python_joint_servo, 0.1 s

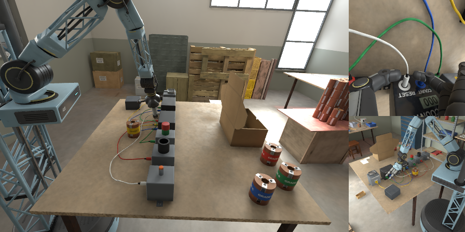R joints 4 45 24 121 -57 4 -16, 632 223 816, 19 27 -94, 7 95 29, 25, tips 0 -25 158, 30 124 157, 0 24 160, -30 124 158. Torso joints 523. Base. Camera 489 -835 1360, 23 86 -46, 97 -24 4
arm.servo_j([0.069, 0.780, 0.411, 2.118, -0.998, 0.063, -0.284])
arm.gripper.move(0.025)
arm.move_thumb(0.000, -0.025, 0.158)
arm.move_index(0.030, 0.124, 0.157)
arm.move_middle(0.000, 0.024, 0.160)
arm.move_ring(-0.030, 0.124, 0.158)
torso.move(0.523)
base.move(0.000, 0.000, 0.000)

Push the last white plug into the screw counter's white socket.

arm.servo_j([0.103, 0.756, 0.463, 2.132, -0.984, 0.117, -0.294])
arm.move_ring(-0.030, 0.124, 0.157)
